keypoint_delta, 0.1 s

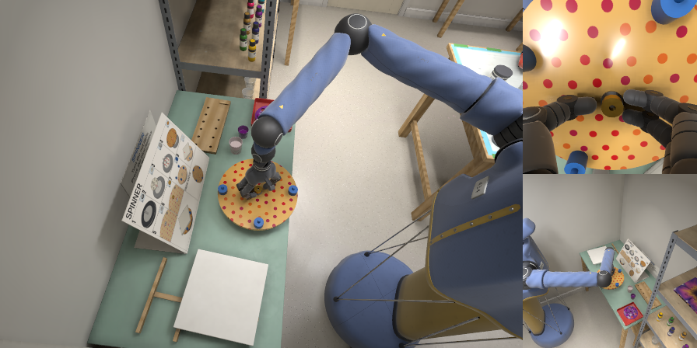R 54 1048 562, 0 100 0, -90 0 -43, 35, tips 0 -29 158, 15 27 160, -15 29 160. Base. Camera 1114, 5 85 52, 100 -6 0

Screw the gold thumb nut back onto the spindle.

R500500501487500521511500477t500499500i500502500m500500500 B500500500
